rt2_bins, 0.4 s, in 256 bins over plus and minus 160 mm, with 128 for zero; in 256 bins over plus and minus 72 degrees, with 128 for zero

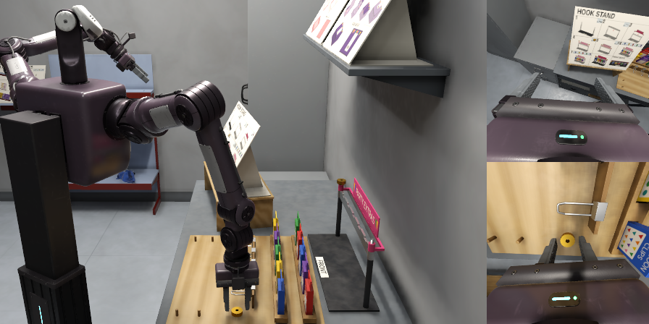R 49 -542 38, 0 0 -100, 60 -80 0, 43. L 587 221 511, 48 -50 -72, -72 -69 0, 110. Base. Camera -864 -1111 827, 81 48 -33, 51 -86 0

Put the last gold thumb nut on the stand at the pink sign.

0 128 127 118 128 128 128 155 128 127 128 128 128 128 0 128 128 128
